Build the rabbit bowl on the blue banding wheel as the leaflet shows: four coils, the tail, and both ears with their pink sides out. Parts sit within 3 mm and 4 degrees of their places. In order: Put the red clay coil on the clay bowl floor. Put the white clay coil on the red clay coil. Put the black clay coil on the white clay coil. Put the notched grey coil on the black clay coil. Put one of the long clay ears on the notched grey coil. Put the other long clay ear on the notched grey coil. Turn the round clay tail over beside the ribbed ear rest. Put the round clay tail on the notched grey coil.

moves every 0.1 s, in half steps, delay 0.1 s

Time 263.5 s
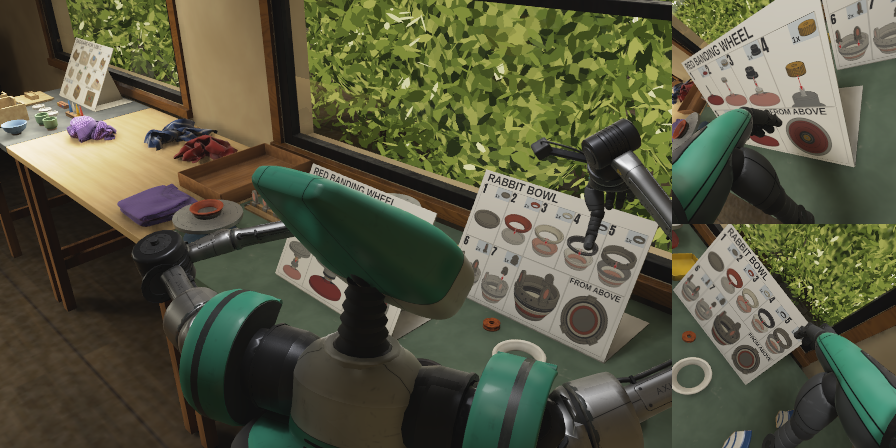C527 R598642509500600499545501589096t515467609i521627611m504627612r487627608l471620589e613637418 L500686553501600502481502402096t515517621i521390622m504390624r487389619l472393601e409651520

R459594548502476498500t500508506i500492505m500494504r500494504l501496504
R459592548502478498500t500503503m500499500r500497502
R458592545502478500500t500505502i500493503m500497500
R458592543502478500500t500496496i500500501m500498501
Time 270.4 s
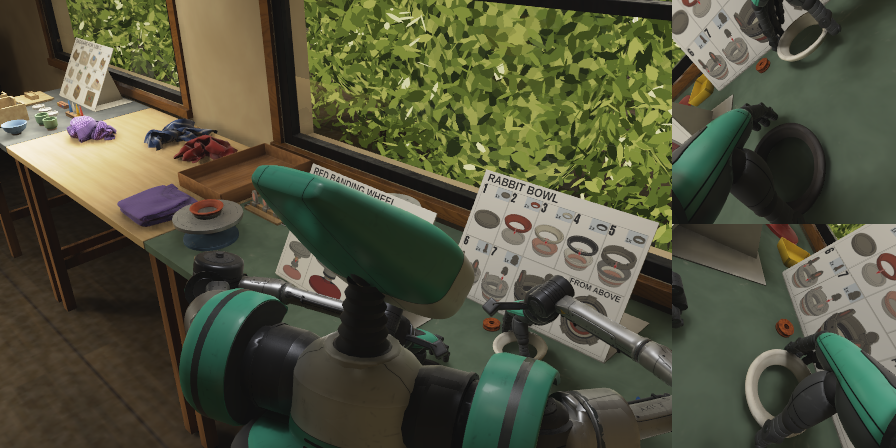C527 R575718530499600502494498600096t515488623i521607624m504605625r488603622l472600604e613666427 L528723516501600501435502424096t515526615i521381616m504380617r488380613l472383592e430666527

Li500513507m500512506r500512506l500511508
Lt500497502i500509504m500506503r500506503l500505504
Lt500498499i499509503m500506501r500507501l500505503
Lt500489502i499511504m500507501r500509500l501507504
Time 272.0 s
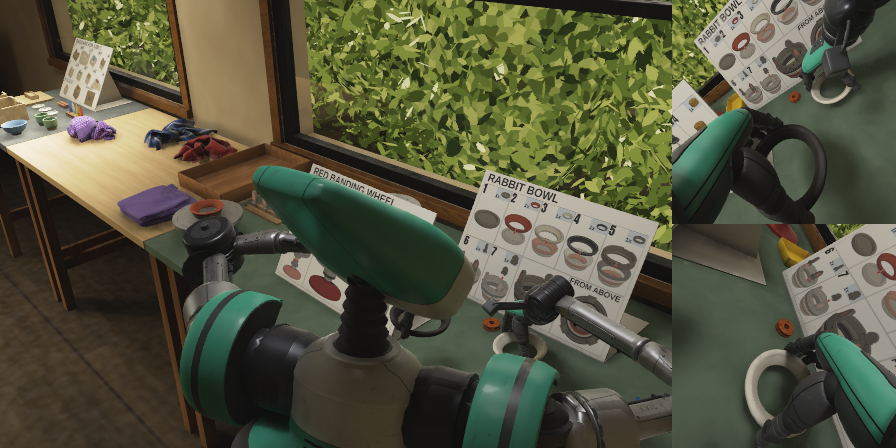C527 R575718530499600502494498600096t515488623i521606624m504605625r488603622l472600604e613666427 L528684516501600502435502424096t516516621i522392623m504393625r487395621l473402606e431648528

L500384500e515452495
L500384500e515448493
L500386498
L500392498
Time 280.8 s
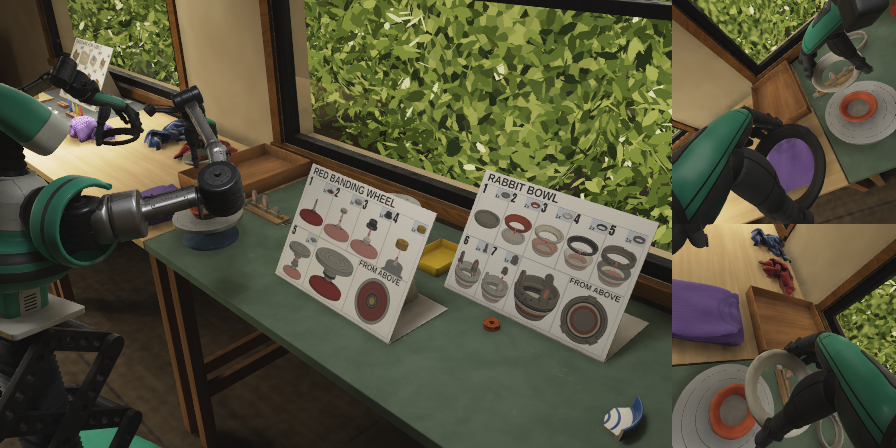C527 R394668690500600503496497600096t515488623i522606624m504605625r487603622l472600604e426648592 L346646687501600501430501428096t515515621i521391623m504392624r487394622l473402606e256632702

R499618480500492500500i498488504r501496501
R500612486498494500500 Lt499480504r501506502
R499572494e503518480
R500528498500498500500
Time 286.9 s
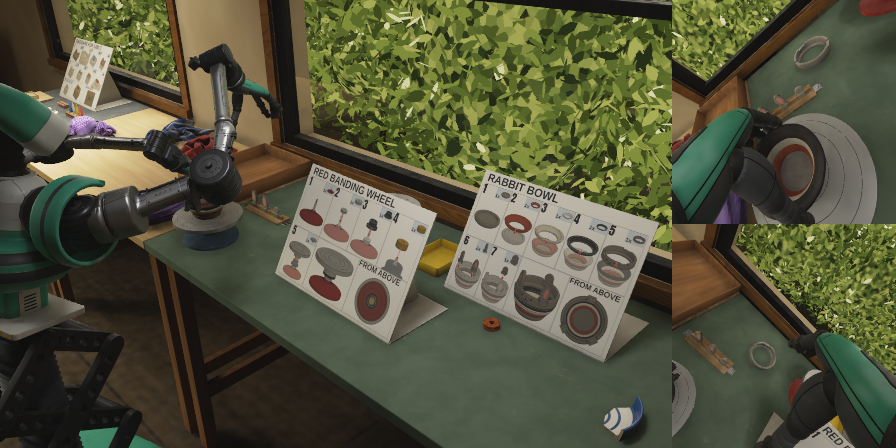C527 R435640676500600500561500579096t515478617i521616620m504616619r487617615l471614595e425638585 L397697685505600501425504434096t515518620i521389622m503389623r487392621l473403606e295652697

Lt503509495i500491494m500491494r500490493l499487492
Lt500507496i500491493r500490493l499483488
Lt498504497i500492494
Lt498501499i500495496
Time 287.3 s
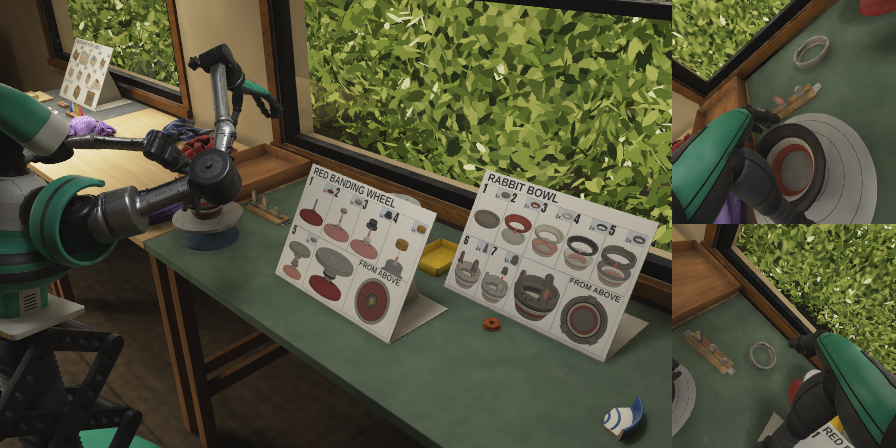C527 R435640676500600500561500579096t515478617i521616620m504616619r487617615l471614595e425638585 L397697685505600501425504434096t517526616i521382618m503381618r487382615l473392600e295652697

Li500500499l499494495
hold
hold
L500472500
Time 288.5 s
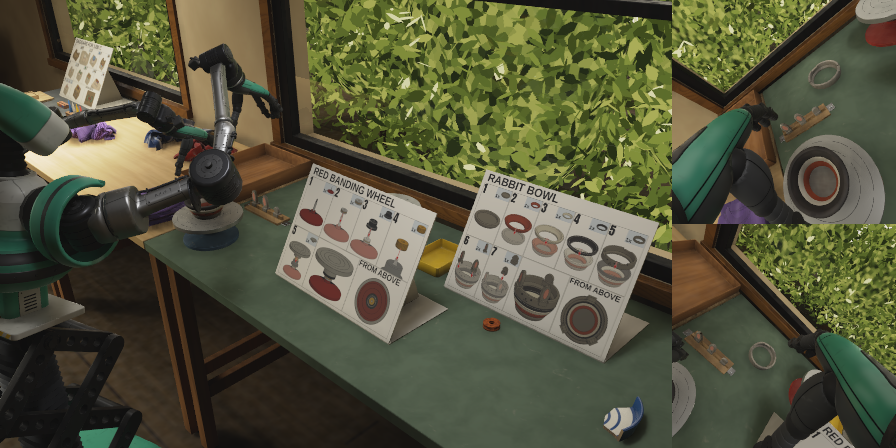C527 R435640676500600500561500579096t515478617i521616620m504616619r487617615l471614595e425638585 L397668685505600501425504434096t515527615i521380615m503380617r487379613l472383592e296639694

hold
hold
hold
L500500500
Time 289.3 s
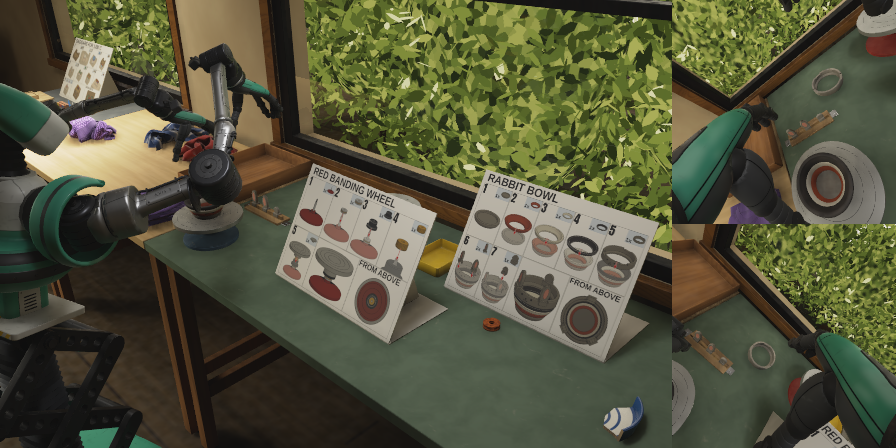C527 R436639675500600500561500579096t515478617i521616620m504616619r487617615l471614595e426638584 L398660684505600501425504434096t515527615i521380615m503380617r487379613l472383592e298636693

B523478474
L506502499500500500500 B529473468
B533469464
B535467462
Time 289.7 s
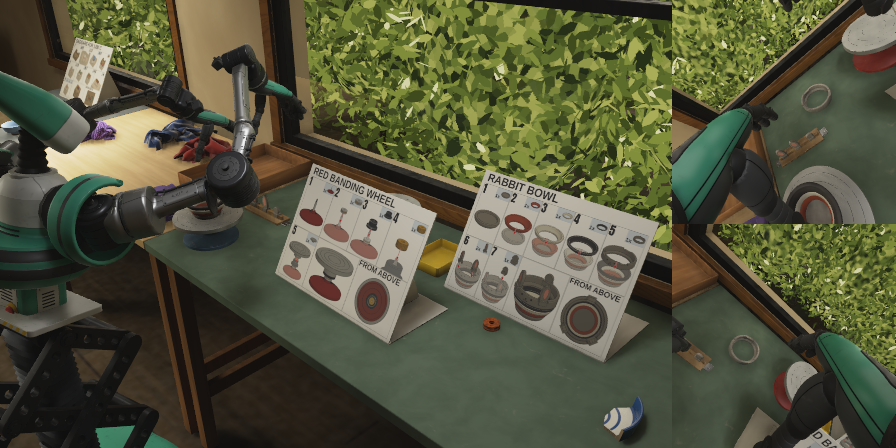C527 R453640669500600500567500575096t515478617i521616619m504616619r487617615l471614595e437638579 L416661680505600500420504440096t515527615i521380615m503380617r487379613l472383592e317636696

B536466460
B536465460
B535465461
L498498498 B533468463
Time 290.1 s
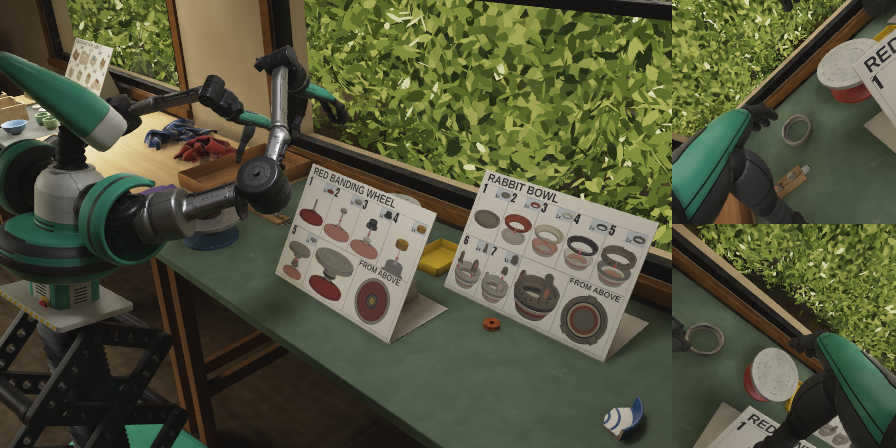C527 R480640657500600500574500567096t515478617i521616619m504616619r487617615l471614595e454638569 L445661672505600500414504449096t515527615i521380615m503380617r487379613l472383592e347636698

B530472466
B526476472
B521481478
B515487484
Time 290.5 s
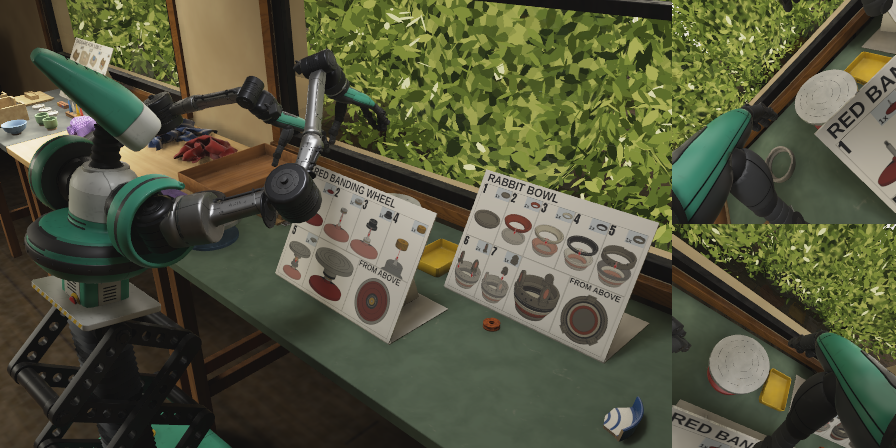C527 R503640643500600500580500560096t515478617i521616619m504616619r487617615l471614595e468638558 L469661662505600499410504457096t515527615i521380615m503380617r487379613l472383592e374636697

B508493491
hold
hold
hold
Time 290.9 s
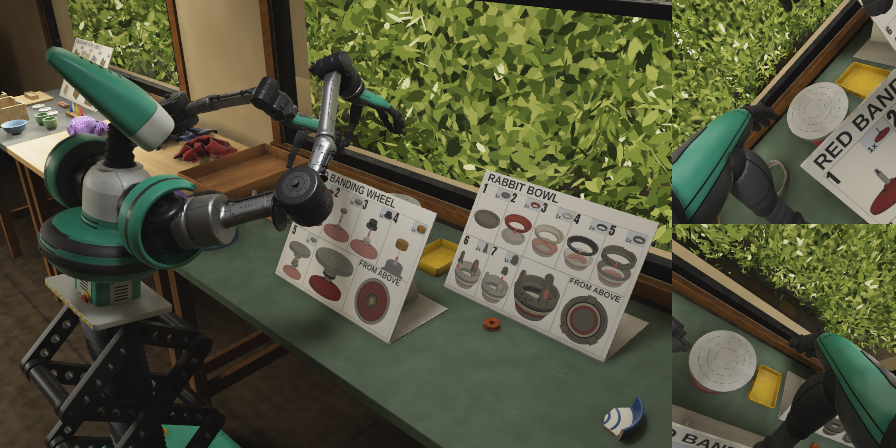C527 R510640638500600500582500557096t515478617i521616619m504616619r487617615l471614595e472638555 L476661658505600499409504460096t515527615i521380615m503380617r487379613l472383592e382636697

hold
hold
hold
hold
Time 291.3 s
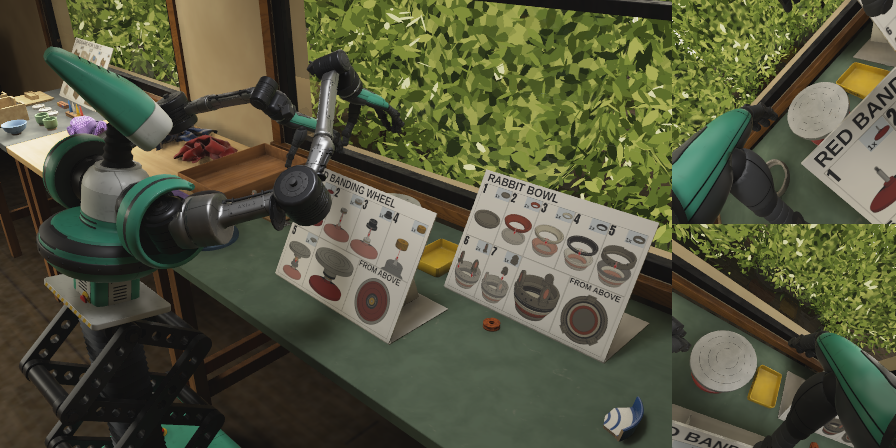C527 R509640639500600500582500557096t515478617i521617619m504616619r487617615l471614595e472638555 L476661658505600499409504460096t515527615i521380615m503380617r487379613l472383592e382636697

L497502506500502500500
L500524533500510500500
L505550564500518502500
L507566587499524504500
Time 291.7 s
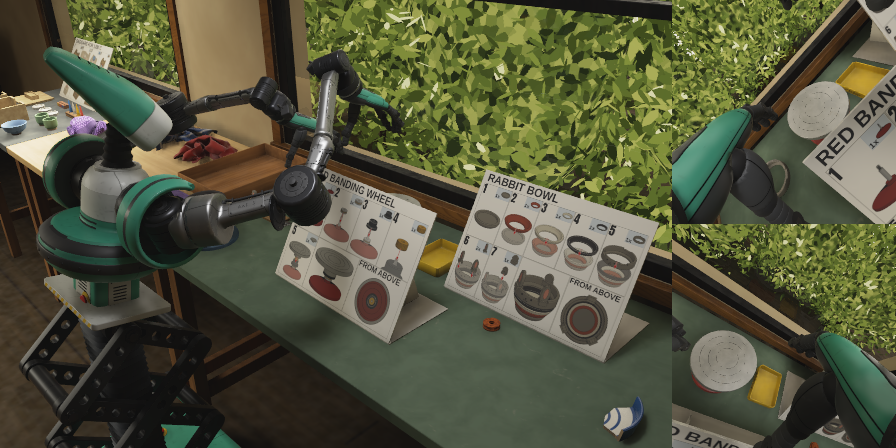C527 R509640638500600500582500557096t515478617i521617619m504616619r487617615l471614595e472638555 L476662660505600499408504462096t515527615i521380615m503380617r487379613l472383592e381637698

L507568588499526504500
L507566587502526502500
L508566585502524500500
L508564585502524500500e478538523
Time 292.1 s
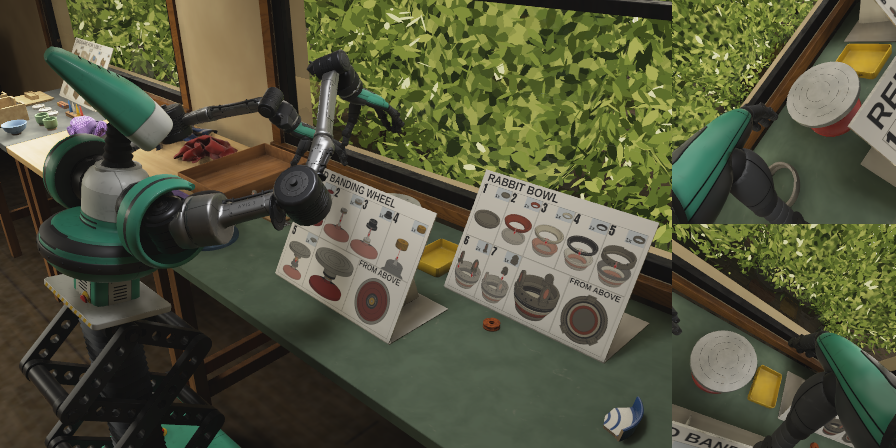C527 R509640639500600500582500557096t515478617i521617619m504616619r487617615l471614595e472638555 L477676677502600499402502478096t515527615i521380615m503380617r487379613l472383592e375647706

L508566585500526502500e481534517
L510566585500526502500
L510568583502524502500
L511570579502524500500
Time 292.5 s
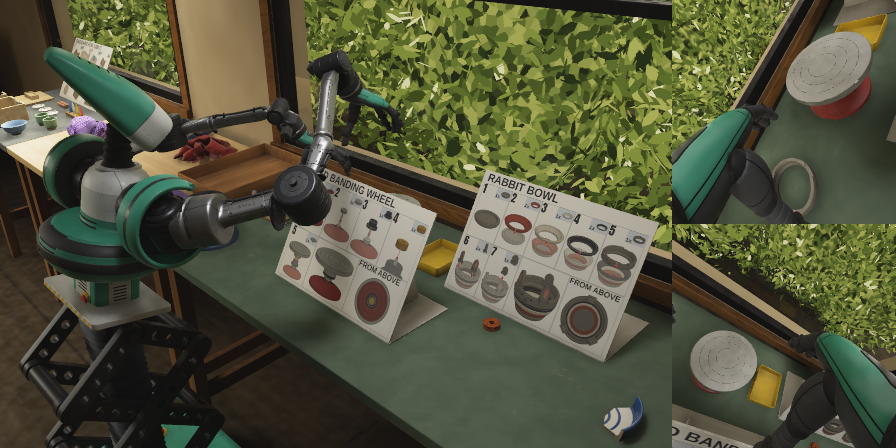C527 R509640639500600500582500557096t515478617i521617619m504616619r487617615l471614595e472638555 L479689694501600499400501496096t515527615i521380615m503380617r487379613l472383592e371655710

L510568569502524500500
L507548544502516500500
hold
hold
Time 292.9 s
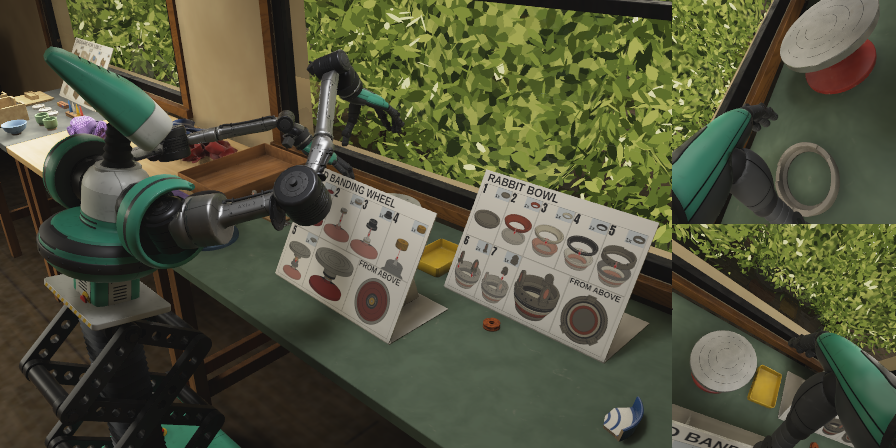C527 R509640639500600500582500557096t515478617i521617619m504616619r487617615l471614595e472638555 L481702708500600500401500511096t515527615i521380615m503380617r487379613l472383592e373661708

hold
hold
L501534506
L502570511
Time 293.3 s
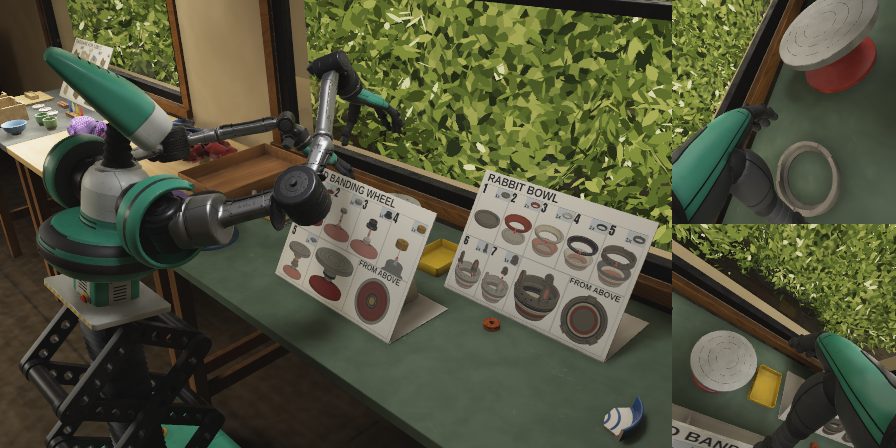C527 R509640639500600500582500557096t515478617i521617619m504616619r487617615l471614595e472638555 L481702708500600500401500511096t515527615i521380615m503380617r487379613l472383592e373662708

L502590511
L503578509
L501564504e503522492
L500548502
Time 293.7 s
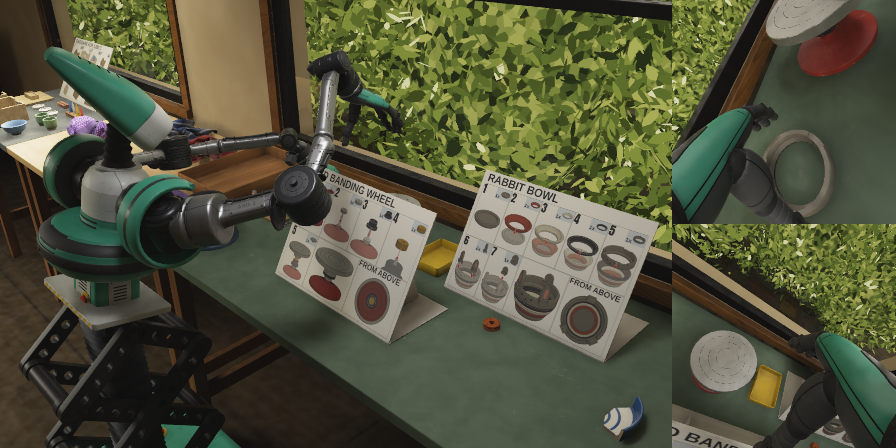C527 R509640639500600500582500557096t515478617i521617619m504616619r487617615l471614595e472638555 L481717710500600500401500511096t515527615i521380615m503380617r487379613l472383592e374668707

L500526500
L498510500
hold
Lt500497502i500503502m501503502r500503502l500503503
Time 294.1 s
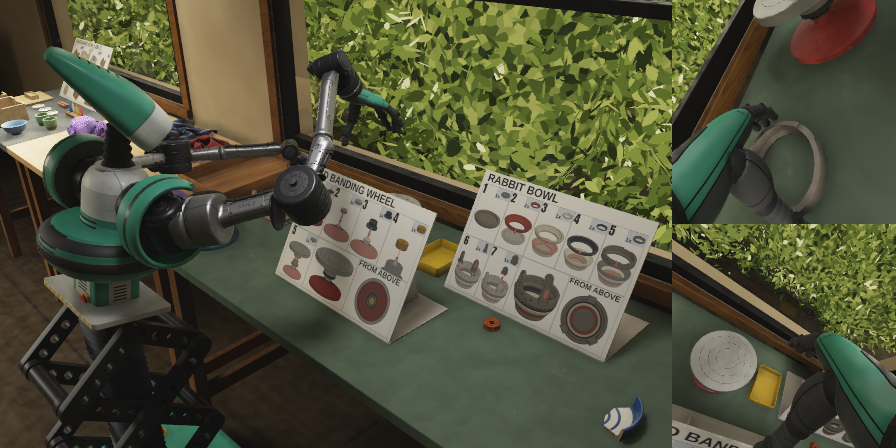C527 R509640639500600500582500557096t515478617i521617619m504616619r487617615l471614595e472638555 L481724710500600500401500511096t515527615i521380615m503380617r487379613l472383592e374671706

L500500500t500491505i500509506m501509506r500508506l500508507
Lt500488507i500512508m500512508r500512508l500512509
Li500512507m500512506r500512506l500511508
Lt501495502i500506502m500500499r500506503l500504503
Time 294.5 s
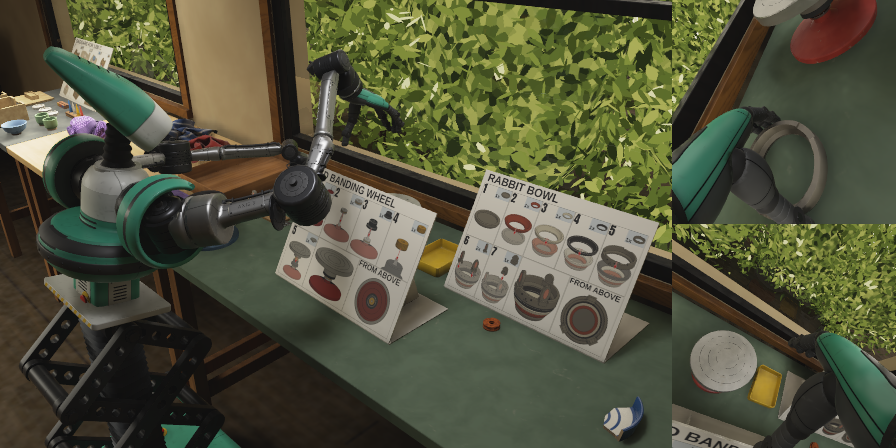C527 R509640639500600500582500557096t515478617i521617619m504616619r487617615l471614595e472638555 L481724710500600500401500511096t515520619i521387620m504388622r487387618l472391599e374671706

Lt501491502i499509502m500500498
Lt500484504i499510503m500500499
Lt500490502i499507501m500502500
L500496500t499489503i500513505m500509503r501504501l500503502
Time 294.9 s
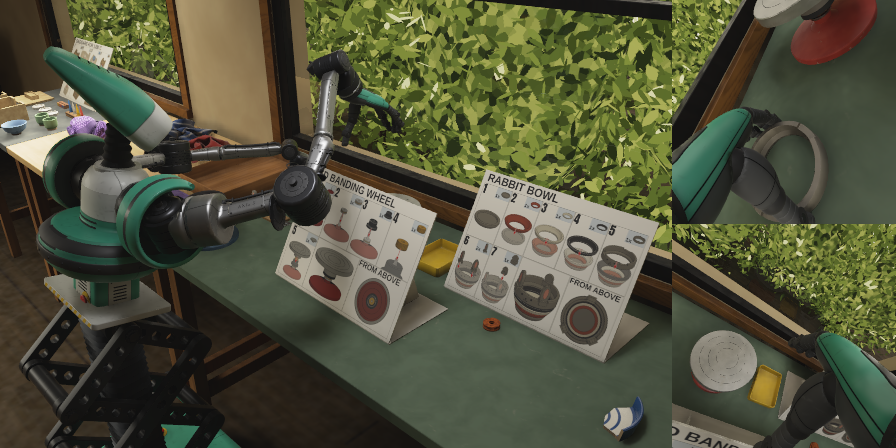C527 R509640639500600500582500557096t515478617i521617619m504616619r487617615l471614595e472638555 L481723710501600500401501511096t516516620i521389621m504389622r487392621l472395602e374671706

L500476500t498488502i500514505m500511503r501506501
L500458500t498487503i500515505
L500462500t498484503r501503501
L498480498t497484503i499514505r501505501
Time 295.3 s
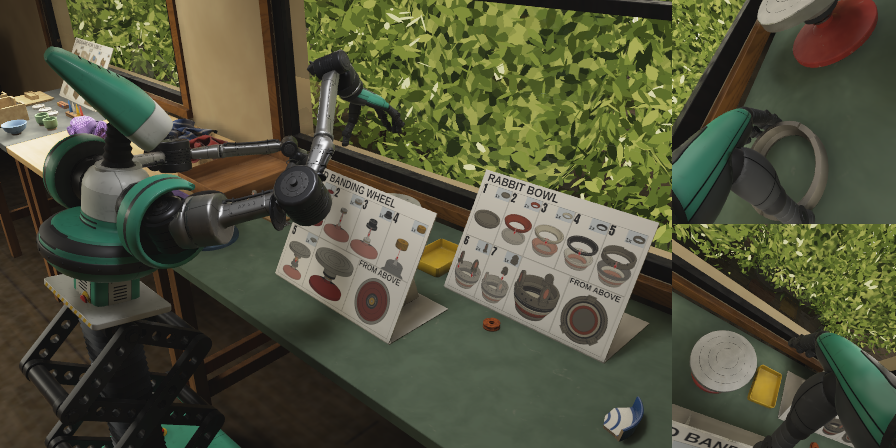C527 R509640639500600500582500557096t515478617i521617619m504616619r487617615l471614595e472638555 L481720710500600500401500511096t516515621i522390622m504390623r487393621l472398603e373669707

Lt497482503i499515505
hold
Lt498481503i498518505m501511502r501506502
L500498500t498479503i498518505r501507502 B496500504
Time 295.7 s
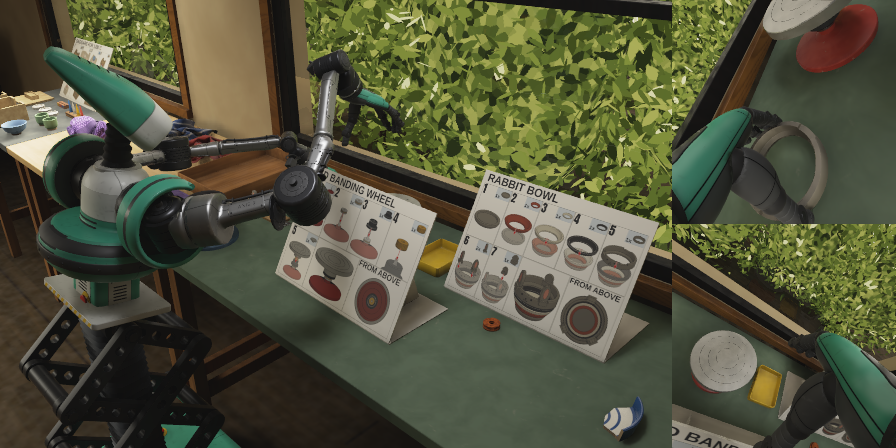C527 R509640639500600500582500557096t515478617i521617619m504616619r487617615l471614595e472638555 L481718710500600500401500511096t515515621i522389622m504390624r487393621l472398604e373668707

B484500517
Lt498477503i498518505m501512502r501506502 B469500533
B460500541
B464500537
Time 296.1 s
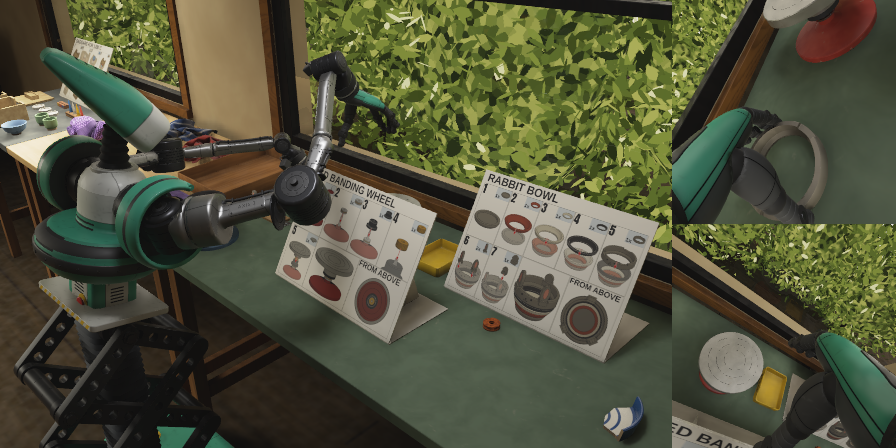C527 R504641643499600500579501561096t515478617i521617619m504616619r487617615l471614595e470638556 L473719712499600500400499507096t515515621i522390622m504390624r487393622l472398604e364668704

B477500524
hold
Lt497477504r501507502
hold
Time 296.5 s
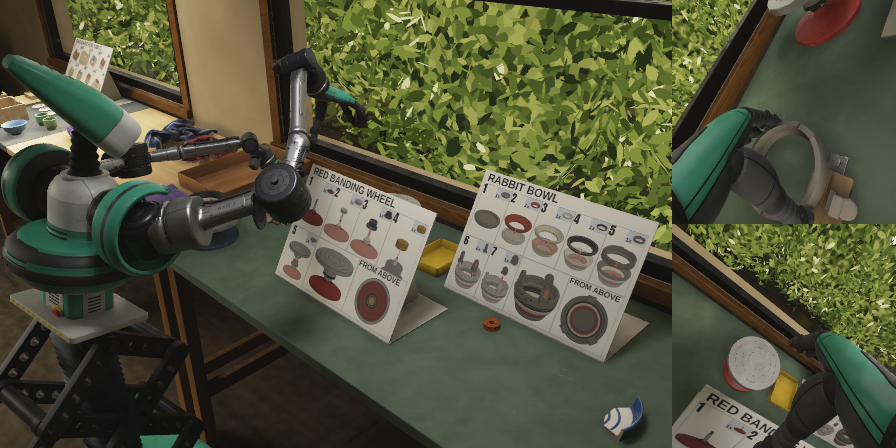C527 R490639645501600500575499566096t515478617i521617619m504616619r487617615l471614595e465637558 L455716713501600501400501499096t516515621i522390622m504390624r487393622l472398604e349668697

hold
hold
hold
hold
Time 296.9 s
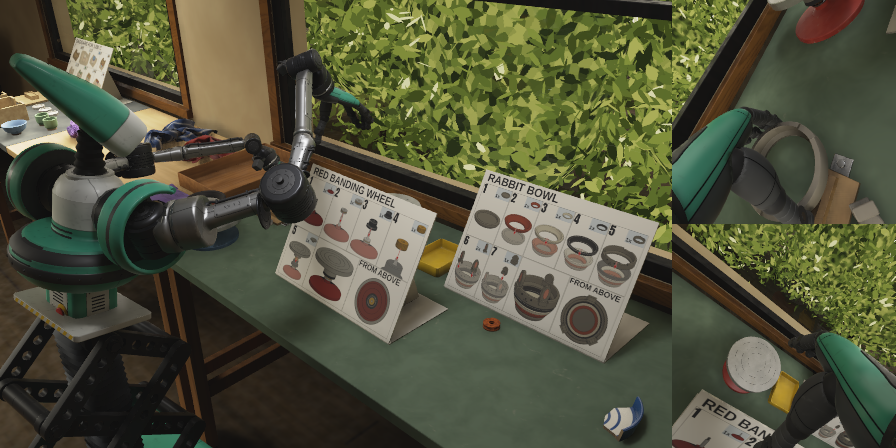C527 R491639646500600500575500566096t515478617i521617619m504616619r487617615l471614595e465637558 L455717713500600500400500499096t515516621i522390622m504391624r487393622l472398604e349668698

hold
hold
hold
L498470498500484500500
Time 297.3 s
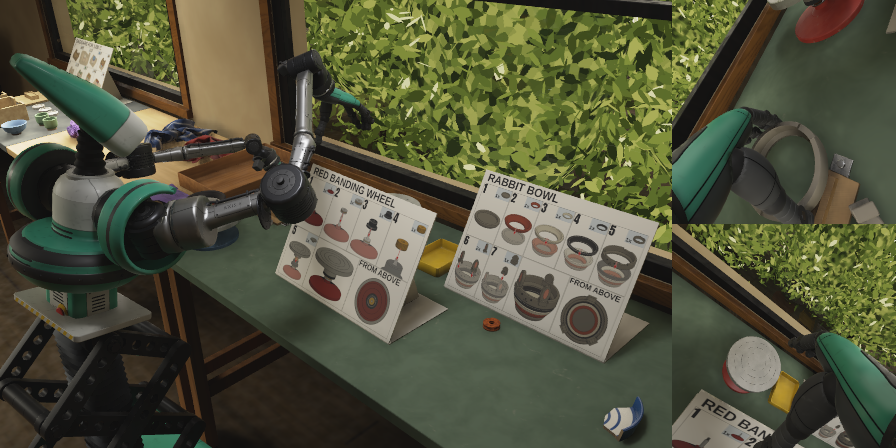C527 R492640646500600500575500566096t515478617i521617619m504616619r487617615l471614595e465638558 L456718714500600500400500499096t515516621i522390622m504391624r487393622l472398604e349668698

L498446500500468500500
L500428500500460498500
L498430500500460500500
L496428497500460500500
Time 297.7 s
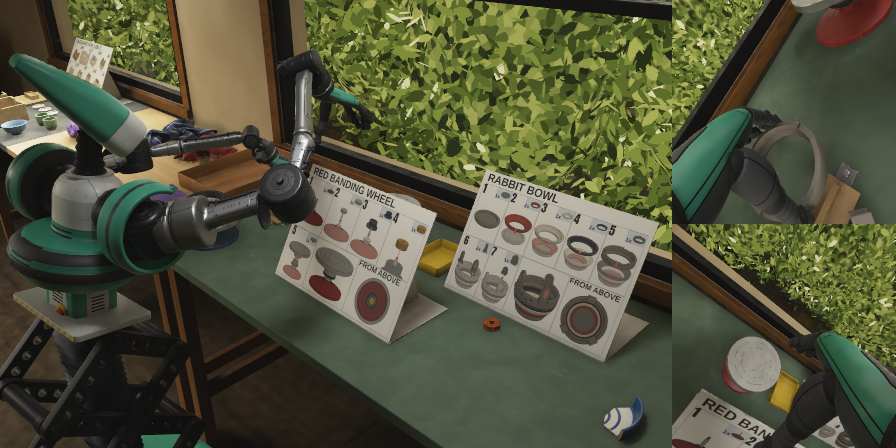C527 R492640646500600500575500566096t515478617i521617619m504616619r487617615l471614595e465638558 L456709714500600500402500482096t515516621i522390622m504391624r487393622l472398604e347664699

L494430497502458500500
L489432494502458500500t496477504i499516505m500511502r502507501
L484434489500460500500e498458502
L476436486500460500500e493458503
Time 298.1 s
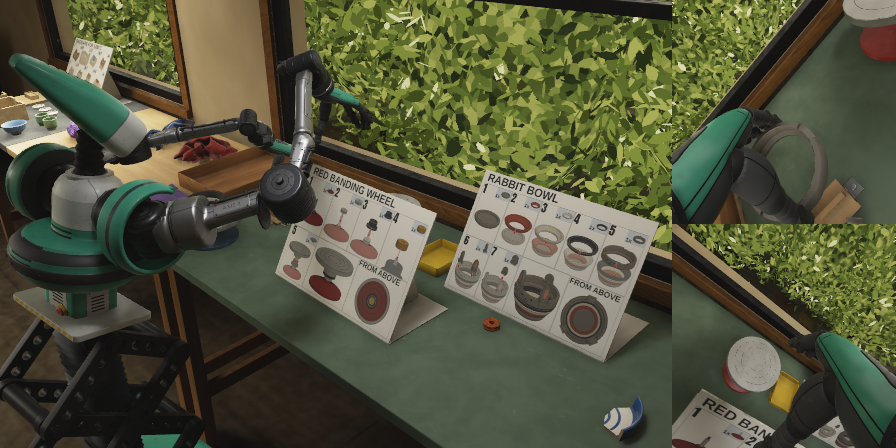C527 R492640646500600500575500566096t515478617i521617619m504616619r487617615l471614595e465638558 L455696713500600501411500455096t515516621i522390622m504391624r487393622l472398604e347657700

L469440482500460500500
L459452477500460500500
L454458472500460500500
L449470469500460502500t499477503i498517505r502509502
